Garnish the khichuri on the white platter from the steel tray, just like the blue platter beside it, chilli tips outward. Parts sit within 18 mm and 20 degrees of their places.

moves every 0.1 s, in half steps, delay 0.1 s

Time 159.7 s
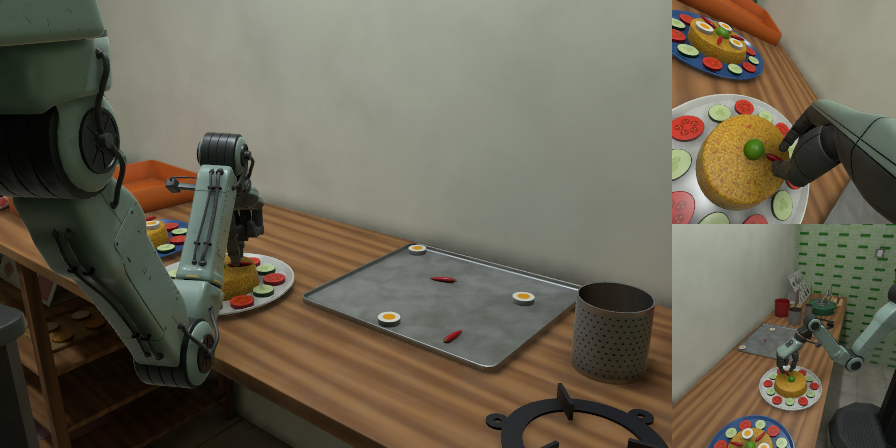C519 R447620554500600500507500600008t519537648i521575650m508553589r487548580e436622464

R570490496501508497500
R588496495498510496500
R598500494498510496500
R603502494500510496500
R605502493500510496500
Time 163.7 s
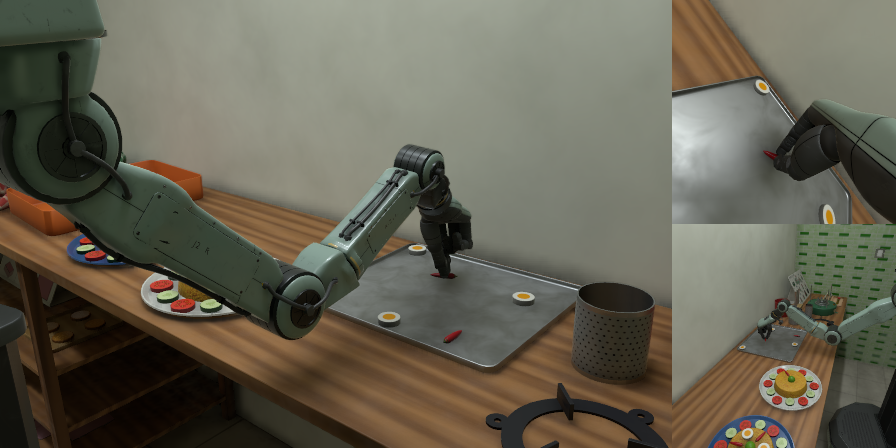C519 R549629549512599494545500589000t519545648i522564651m508553585r487549576e477605467

Rr500500499
hold
R491498500499494498500t501504499
R481498498499484498500
R463496499499474498500i500497499
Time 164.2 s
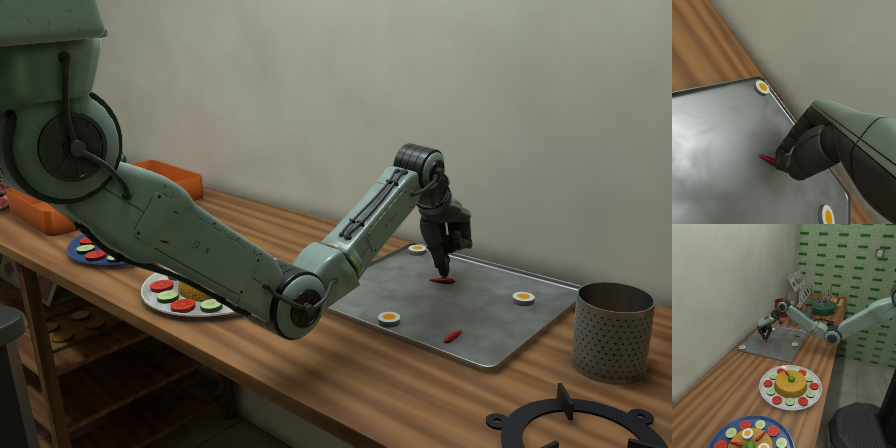C519 R549629549512599494545500590000t519546648i523562650m508553584r487549574e477605467

R449494497499470498500
R463496499499480498500
R488500499
R498502501
hold
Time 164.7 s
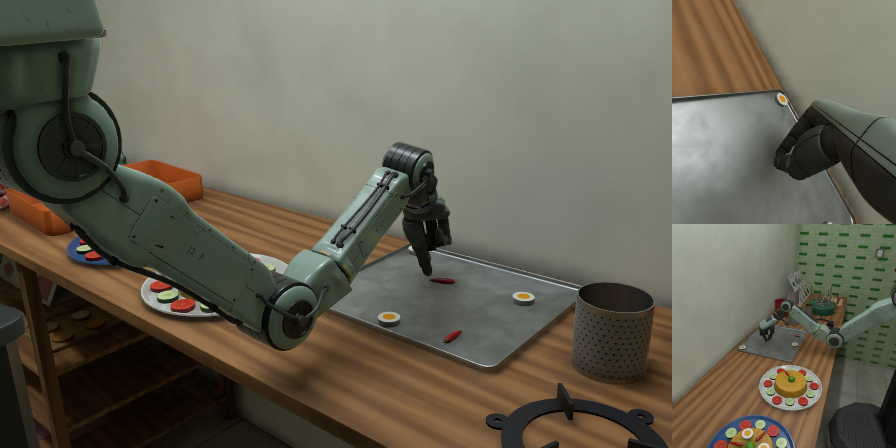C519 R541628549516599496526500596000t519546648i522562650m508553584r487549574e474608465

hold
R500496500t500502500
R500492500t500499500i500502500m500500501r500500502
Rt500494500i499509500m500500504r500499504
Rt500491500i498514500m500500505r500499505
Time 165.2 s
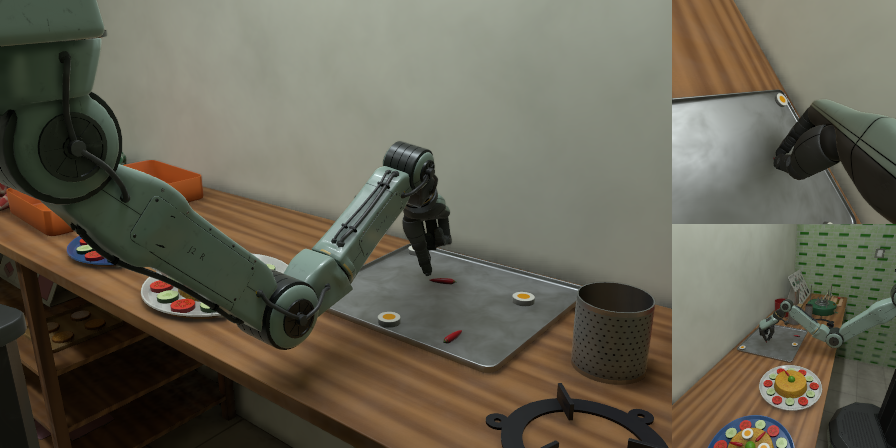C519 R540627549515599496526500596000t519546648i522562650m508553584r487549574e474608465

Ri498511500m500500504
hold
Ri500502500
R506498499
R513496500
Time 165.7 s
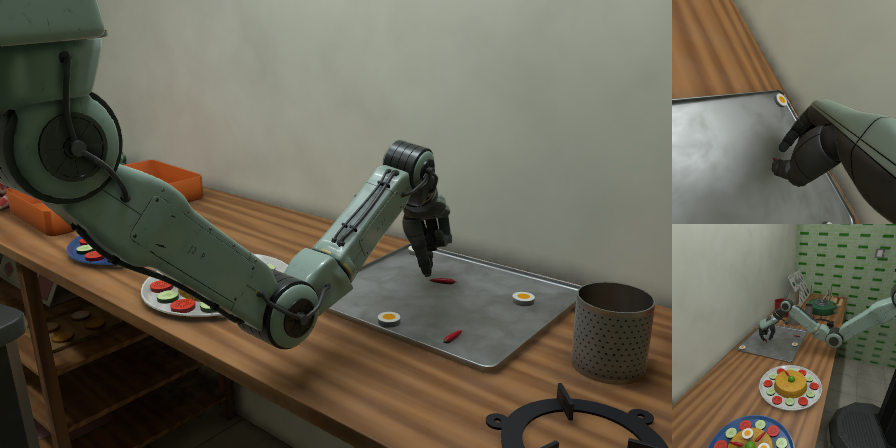C519 R541627549515599496526500596007t519537648i521575650m508553589r487548579e474607465

R525494501
R536492500501500502500
R540496499
R538502499501500502500
R524508499
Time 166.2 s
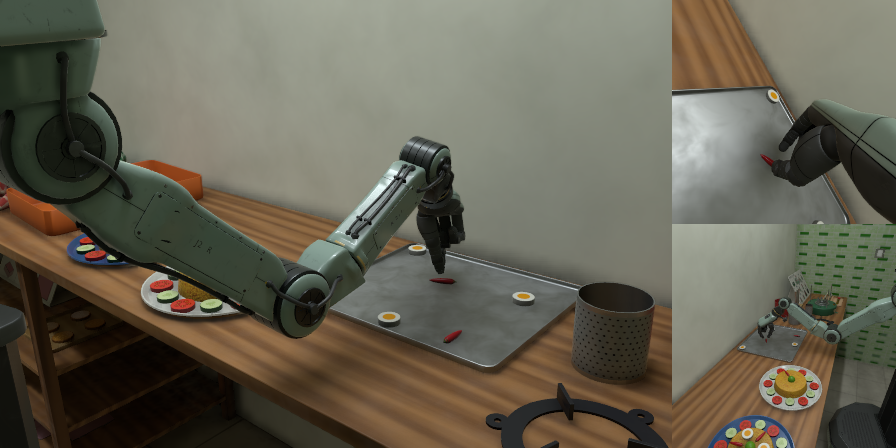C519 R548626549514599496526500596008t519537648i521575650m508553590r487548579e479603466

R509510500
R500508500
hold
hold
R498498496500508500500
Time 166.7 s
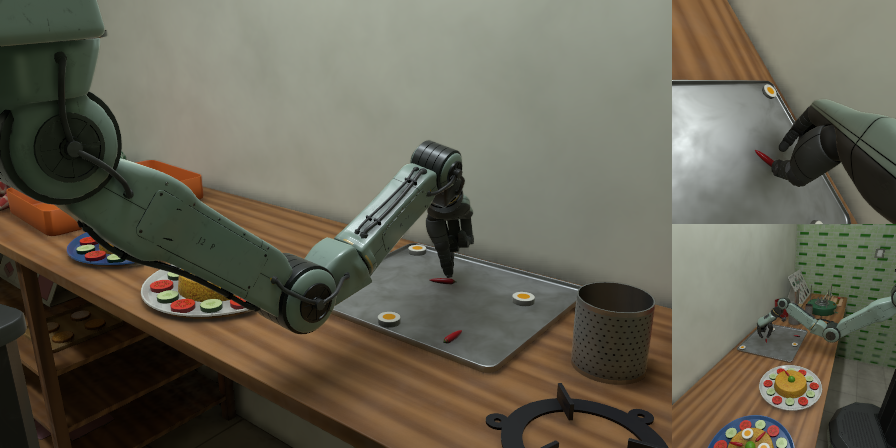C519 R551628548514599496526500596008t519537648i521575650m508553590r487548579e481602466

R496498493500514500500
R496500493500518500500
R496500493500516500500
R498502496500510500500
hold
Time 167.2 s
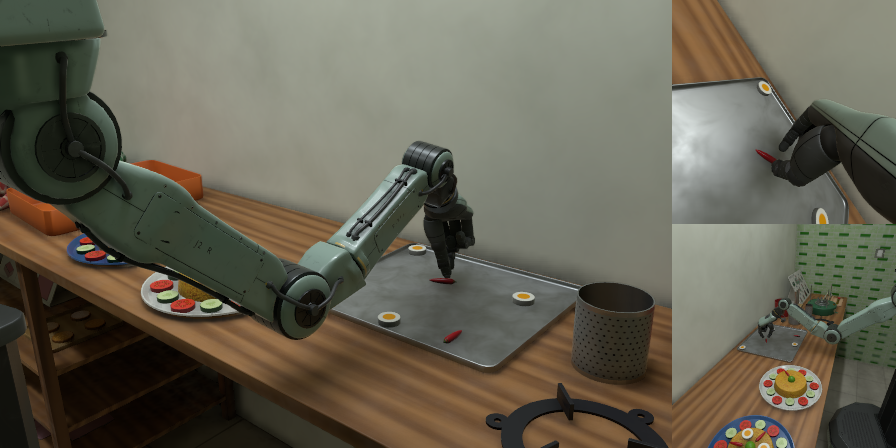C519 R550627547513599495538500593008t519537648i521575650m508553590r487548579e479604466

hold
hold
R496514502t500501500i500499500
R493526504t500505500i500495500
R492524502
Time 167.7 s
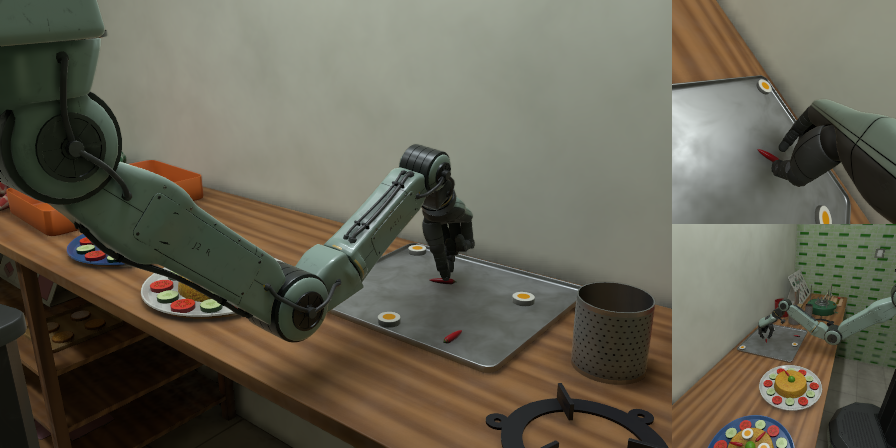C519 R550629547513599495539500592008t519537648i521575650m508553590r487548579e478605466

R496514502t500504500i500495500
R498506501t500504500i501495500
Ri501495500
Rt500504500i501495500
Rt500504500i501495500
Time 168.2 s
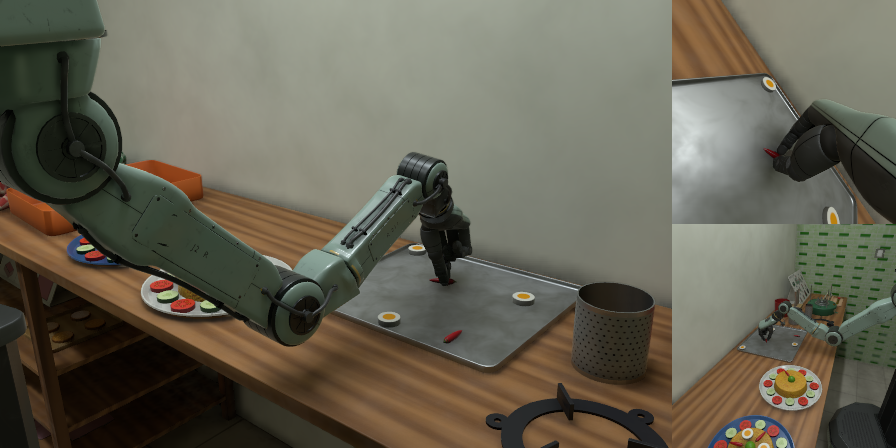C519 R549632547513599495539500592000t520544649i522567651m508553589r487548579e477606465

Rt500501499i500497499
Rt500502499i500497498m500500498r500500498
R500498500m500500496r500500497
R500490500t501505499i501497499r500500497
R500482500m500500497r500501497
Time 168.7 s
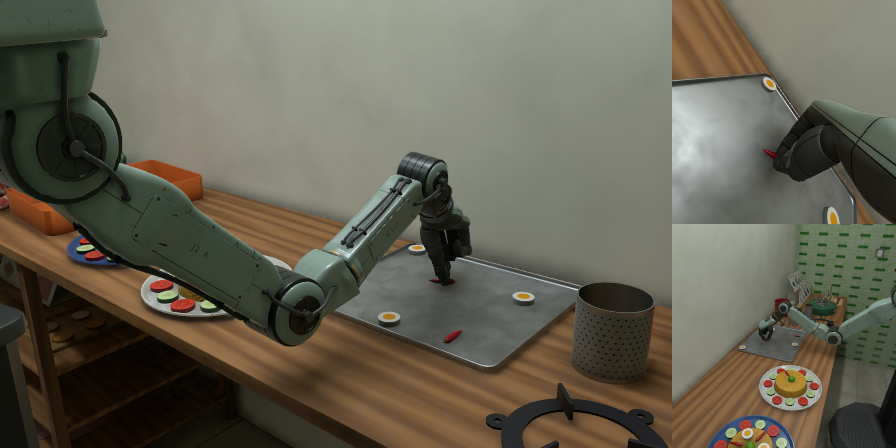C519 R549632547513599495539500592000t519544648i522565650m508553588r487548578e477606465

R500482500
R500488500
hold
hold
hold
R493498499500492500500
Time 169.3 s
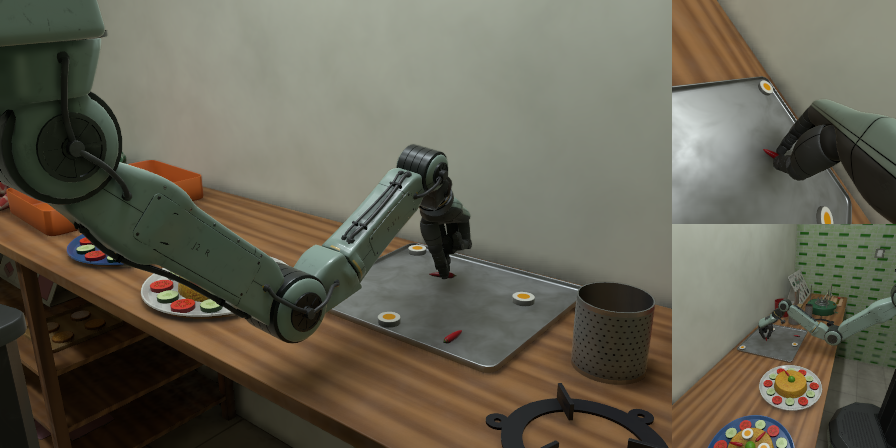C519 R549629547513599495539500592000t520545648i522566650m508553585r487549575e477605466

R481498498500482500500
R463496499499476498500
R447494498498472496500
R427492497498468496500
R411490497499466498500
